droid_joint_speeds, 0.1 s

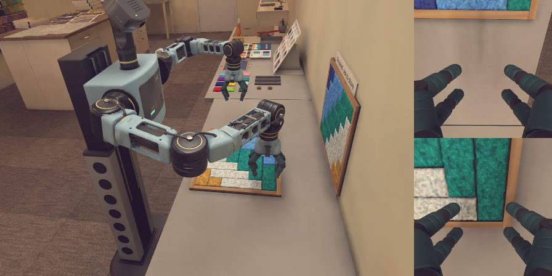R joints 80 25 -83 81 81 -93 55, 522 -98 70, -2 -3 -100, 100 0 -2, 56, tips 19 -36 131, 19 36 131, -19 36 131, -19 -36 131. L joints 70 87 -64 125 93 -96 37, 369 348 141, 0 0 -100, -100 0 0, 51, tips 19 34 131, 19 -34 131, -19 -34 131, -19 34 131. Torso joints 643. Base. Camera 510 -901 711, -19 82 -53, 98 18 -7

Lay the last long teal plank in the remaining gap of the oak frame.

[0.04, 0.63, 0.17, 0.56, 0.13, -0.14, -0.09, 0.50, 0.000, 0.000, 0.000, 0.000, 0.000, 0.000, 0.000, 0.000, 0.000, 0.000, 0.000, 0.000, 0.00, 0.00, 0.00, -0.01, 0.00, 0.01, -0.01, 0.53, 0.000, 0.000, 0.000, 0.000, 0.000, 0.000, 0.000, 0.000, 0.000, 0.000, 0.000, 0.000, 0.000, 0.000, 0.000, 0.00]
